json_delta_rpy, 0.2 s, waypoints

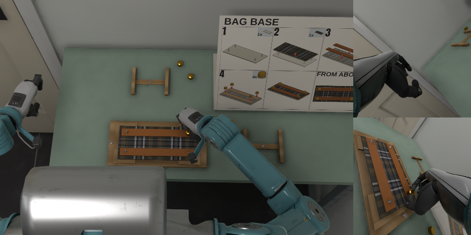R 446 -139 25, 0 0 -100, 81 58 0, 4, tips 16 33 107, 19 60 109, 6 44 70. L 504 274 119, 41 -7 -91, -89 16 -42, 19, tips 17 -23 106, 17 -70 108, 6 -43 74. Base. Camera -52 -124 1310, 39 2 -92, 3 -100 -1

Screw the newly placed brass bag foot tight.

{"right": {"position": {"x": -0.5, "y": 0.7, "z": -0.5}, "rotation": {"roll": -0.1, "pitch": 0.0, "yaw": 0.0}, "thumb": {"thumb_x": 2.5, "thumb_y": -1.5, "thumb_z": -1.0}, "index": {"index_x": -1.4, "index_y": 1.0, "index_z": -1.0}, "middle": {"middle_x": 0.0, "middle_y": 0.0, "middle_z": -0.8}}, "left": {"position": {"x": 0.1, "y": 0.0, "z": 0.2}, "grip": 0.20, "thumb": {"thumb_x": -0.4, "thumb_y": 0.1, "thumb_z": 0.5}, "index": {"index_x": -0.3, "index_y": 0.1, "index_z": -0.7}, "middle": {"middle_x": 0.0, "middle_y": -0.1, "middle_z": 0.0}}, "base": {"forward": -0.1, "left": -0.2, "turn_left": 0.0}}
